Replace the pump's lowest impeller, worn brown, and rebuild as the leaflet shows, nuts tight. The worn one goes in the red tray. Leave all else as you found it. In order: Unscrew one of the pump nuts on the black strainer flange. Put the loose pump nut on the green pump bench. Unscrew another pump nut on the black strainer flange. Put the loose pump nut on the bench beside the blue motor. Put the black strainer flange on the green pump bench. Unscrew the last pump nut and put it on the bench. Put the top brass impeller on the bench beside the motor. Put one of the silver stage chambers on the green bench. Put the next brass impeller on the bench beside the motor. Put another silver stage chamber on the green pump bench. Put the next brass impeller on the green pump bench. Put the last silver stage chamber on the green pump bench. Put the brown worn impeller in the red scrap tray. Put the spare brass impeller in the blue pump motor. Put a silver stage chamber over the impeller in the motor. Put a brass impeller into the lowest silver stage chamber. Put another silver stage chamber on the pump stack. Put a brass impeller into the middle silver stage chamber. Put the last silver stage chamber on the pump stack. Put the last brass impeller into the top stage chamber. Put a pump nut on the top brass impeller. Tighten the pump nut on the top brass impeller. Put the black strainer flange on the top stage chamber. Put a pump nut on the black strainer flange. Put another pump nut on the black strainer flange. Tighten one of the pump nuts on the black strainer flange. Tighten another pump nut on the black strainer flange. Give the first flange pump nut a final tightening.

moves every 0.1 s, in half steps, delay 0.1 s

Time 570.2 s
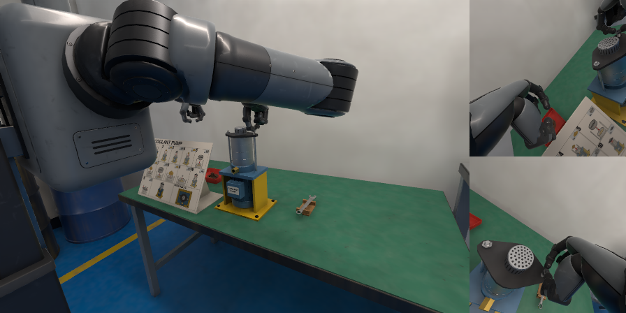C516 R516535452500600500568500573001t517533608i525556609m506545564r486543556e540501353 L452527493500600500420500440006t518469608i525438609m506457574r487460567e346499457

R500508500
R500508500
R500508500
R500508500
R500500500
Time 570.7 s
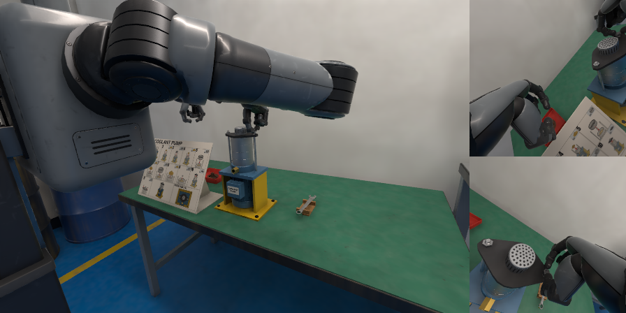C516 R516536452500600501568500573001t517533608i525556609m506545564r486543556e540502353 L452527493500600500420500440006t518469608i525438609m506457574r487460567e346499457

hold
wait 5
R499498502
hold
R498498499
hold
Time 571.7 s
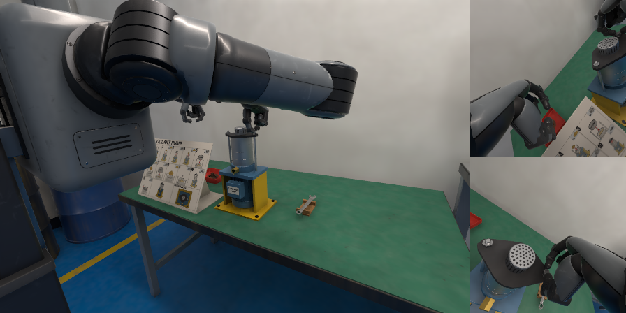C516 R516536452500600500568500573001t517533608i525556609m506545564r486543556e540502353 L452527493500600500420500440006t518469608i525438609m506457574r487460567e346499457

R497498498
hold
hold
R497500501
R499502502
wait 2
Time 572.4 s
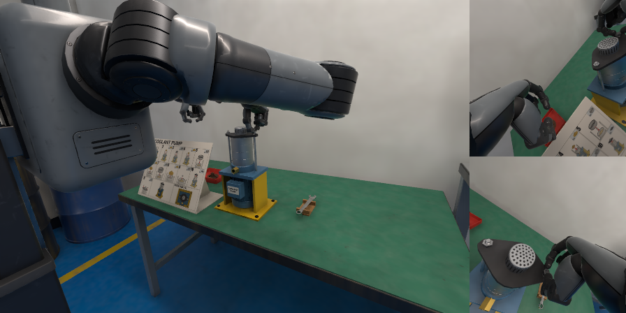C516 R516536452500600500568500573001t517533608i525556609m506545564r486543556e540502353 L452527493500600500420500440006t518469608i525438609m506457574r487460567e346499457

hold
R500504500t501505498i499495497
R501504498t500501500i500499500
Rt500499500i500501500
R501506498t501502499i500499499m500499511r500497510
Rt501505498i500496498m500499510r500497509
R501504498500502500500m500500506r500499505
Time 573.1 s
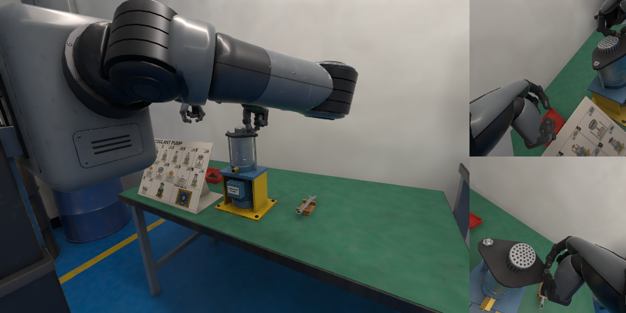C516 R516536452500600500568500573000t517533607i525556609m506543569r487541561e540502353 L452527493500600500420500440006t518469608i525438609m506457574r487460567e346499457

R501502498498504499500m500501499
R501504498498504499500t501506499i499495498m500500497r500500497
R501504498500504500500t501506498i499494497m500500497r500500497
R501504498500510500500
R501504498500540500500t502507497i500493496m500500497r500501498
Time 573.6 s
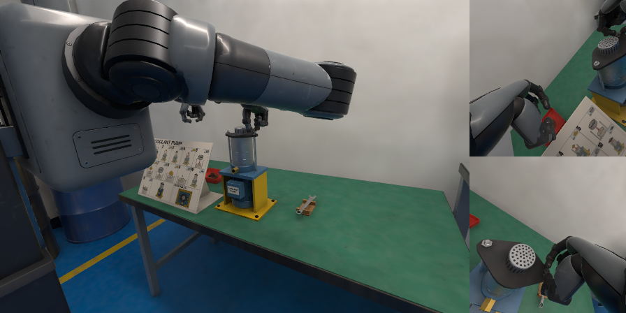C516 R516536452500600500571500571000t516533608i525556609m506544570r487541561e540502353 L452527493500600500420500440006t518469608i525438609m506457574r487460567e346499457

R499504497500570500500
R499504497500586500500t502509497i500492496m500500497r500501497e470492568
R498504499498590499500e472458572
R497504498498588499500m500500497e474426569
R498502499498582499500e475402555
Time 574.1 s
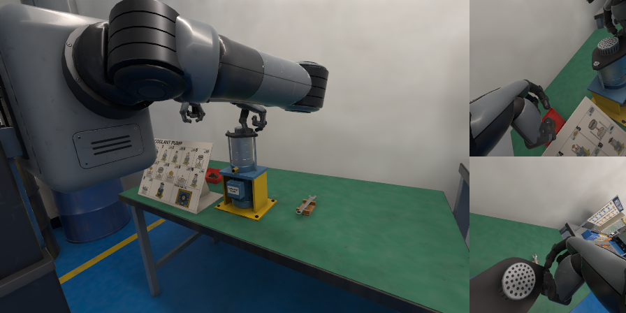C516 R515536451500600500599500510000t516534608i525557609m506544566r487542558e534500367 L452527493500600500420500440006t518469608i525438609m506457574r487460567e346499457

R499502497499554497500i499491495m500501498r500501499e480424540
R501502498501522498500e492462516
hold
hold
hold
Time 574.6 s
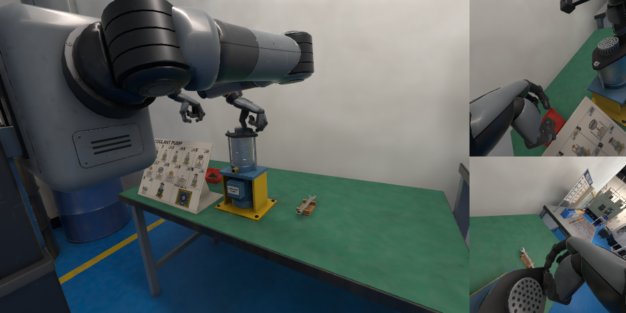C516 R515536451500600501597500478000t517534608i525557609m506545564r486543557e530485375 L452527493500600500420500440006t518469608i525438609m506457574r487460567e346499457

hold
R500502500t501504498i500495497e501496503
R498502499500492500500t500499500i500499500e501478498 Le500500500
R502502501500452500500i500501500e517442473
R503504502499408502500t500498500i500502500e539446437
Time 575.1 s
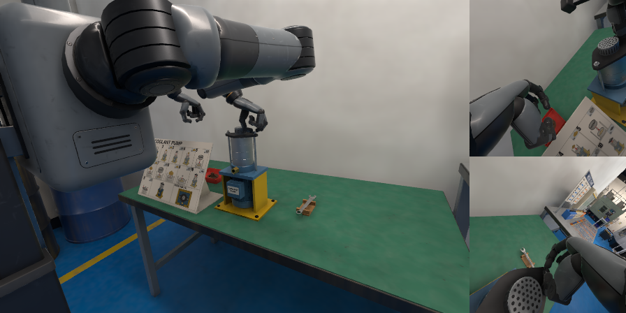C516 R515536451500600501599500484001t517533607i525557609m506545564r486543557e530482375 L452527493500600500420500440006t518469608i525438609m506457574r487460567e346499457

R503504499499388502500t500497500i500503500
R506502499499384502500t500497500i500503500
R506500501500382500500
R502498504500382500500
R500498504502388501500t500501500i500501500m500499505r500498504
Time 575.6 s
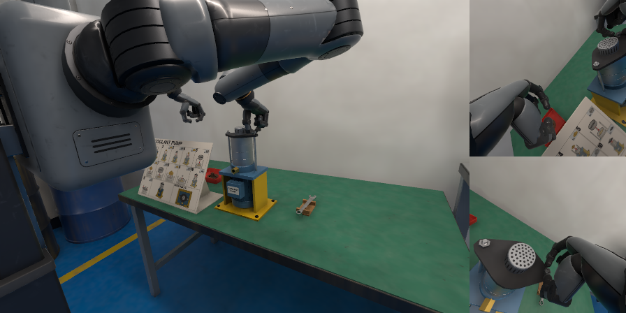C516 R516537452500600499564501577006t516530607i525560610m506545564r486543557e541475354 L452527493500600500420500440006t518469608i525438609m506457574r487460567e346499456

R498496503502394501500t501502500i500498499m500499511r500497510e510484445
R500496504502404501500t501506500i500494499e502472471
R500496504502414501500
R500496504502422501500t501500500i500499500
R500496504502446501500t501502498i500498498r500500499
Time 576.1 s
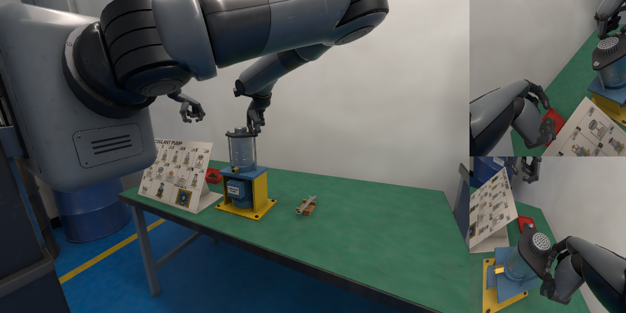C516 R516537452501600499479501598001t517533608i525558610m506544574r487540567e543472344 L452527493500600500420500440006t518469608i525438609m506457574r487460567e346499457

Rt501505497i500495497m500500497r500500497
Rt500507497i499495497
R498498499500502500500t500505498i500496498m500500497r500500497
R498498499t500505498m500500497r500500497
Rt501506498i500495497m500500497r500500497
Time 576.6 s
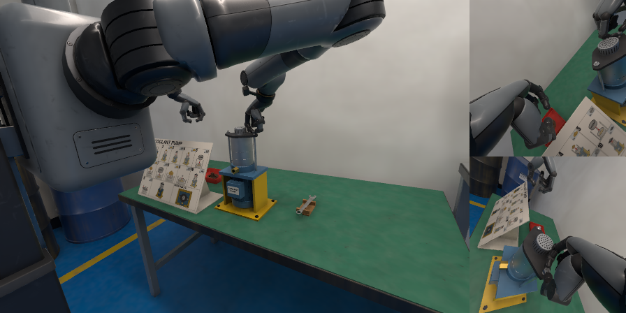C516 R516537453500600500465500594001t517533607i525557609m506544571r487540563e543472345 L452527493500600500420500440006t518469608i525438609m506457574r487460567e346499457

Rm500500497r500500497
Rt501508497i499493496m500500497r500500497
Rm500500497
Rm500500497r500501498
R500500500500510500500
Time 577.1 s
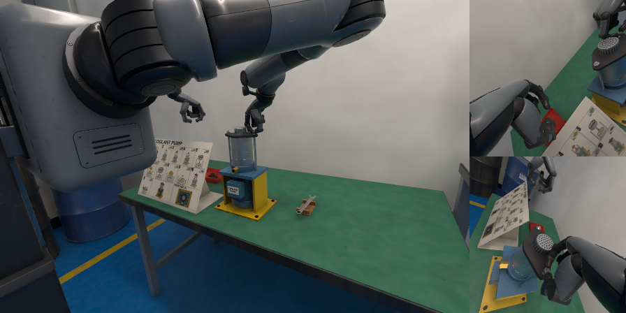C516 R516537453500600500465500594001t517534607i525557609m506544566r487540559e543472345 L452527493500600500420500440006t518469608i525438609m506457574r487460567e346499457

R501500498500540500500m500501498r500501499
R501500498500566500500
R501500498501580498500r500501499
R499500497501590498500
R499500497503600499500
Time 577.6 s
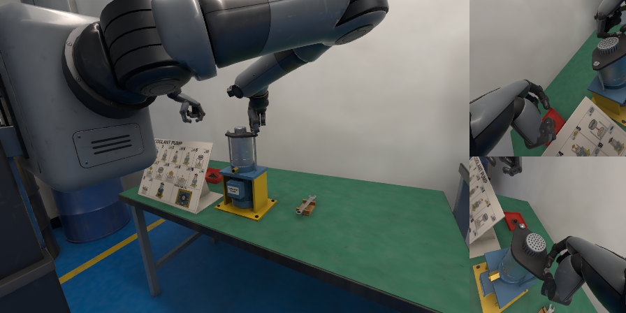C516 R516537452500600499515501599001t516534607i525557609m506545564r487542557e543471344 L452527493500600500420500440006t518469608i525438609m506457574r487460567e346499457

R499500497503608499500
R499500497500612500500
R498498499498614499500e464502593
R496498500499616497500
R496498500499616497500e446496596
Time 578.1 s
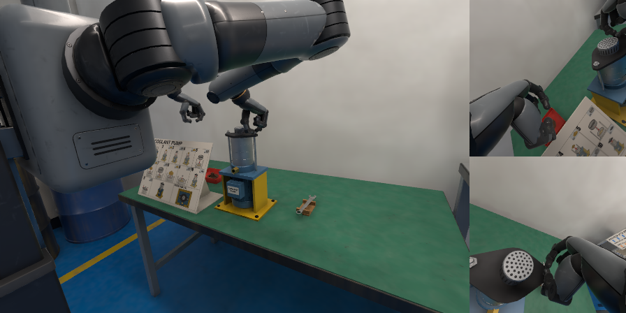C516 R516537451499600500592501538001t515533607i525557609m506545564r487542557e538475360 L452527493500600500420500440006t518469608i525438609m506457574r487460567e346499457

R496498500498604499500t502505498i499495497r500501500e441464581
R496498500498564499500t501502499i500498499r500501500e457462551
R497498501498514499500t500499500i500501500r500499500e482468515
R503500499497452501500t500498500i500501500r500499500e512466472
R506502499499406502500t500497500i500502500
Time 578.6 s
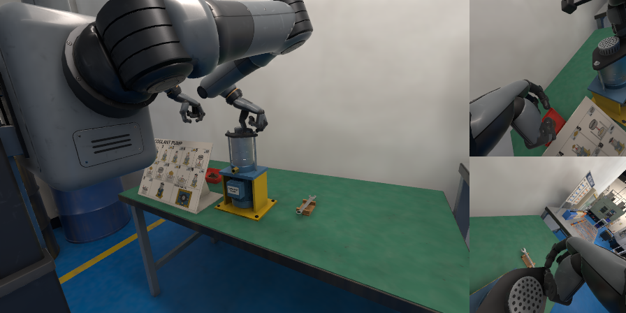C516 R515537452500600501599500486001t515533607i525558609m506545564r487542557e528469375 L452527493500600500420500440006t518469608i525438609m506457574r487460567e346499457

R506500499499388502500t500497500i500502500
R504502500499384502500
R503502502499382502500
R501502503500384500500t501500500i500502500m500500502r500500502e531504416
R501500503500392500500t501501500m500499504r500499503
